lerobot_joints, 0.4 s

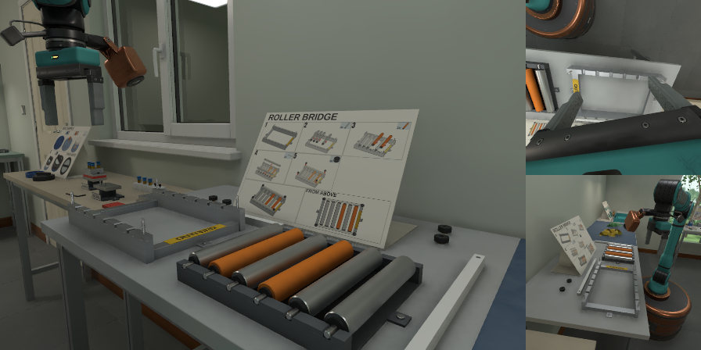R joints -42 -4 89 0 95 42, 466 368 250, 0 0 -100, 0 100 0, 110. Camera 14 -207 248, 91 39 -16, 39 -92 -1
{"j1.pos": -42.2, "j2.pos": -4.1, "j3.pos": 89.3, "j4.pos": 0.0, "j5.pos": 94.7, "j6.pos": 42.2, "grip.pos": 100}

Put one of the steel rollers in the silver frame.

{"j1.pos": -41.3, "j2.pos": -5.7, "j3.pos": 91.6, "j4.pos": -0.6, "j5.pos": 92.6, "j6.pos": 42.2, "grip.pos": 63}
